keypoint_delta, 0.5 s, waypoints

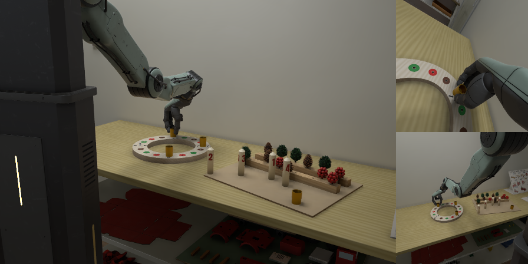R -105 449 1681, -1 100 0, -53 0 85, 23, tips 19 34 149, 31 76 150, 8 77 150, -13 49 79. Base. Camera 506, 0 26 96, 100 -1 0

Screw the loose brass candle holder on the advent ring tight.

R499501499489499514512499487t501515496i499493497m500493497r500500496 B500500500
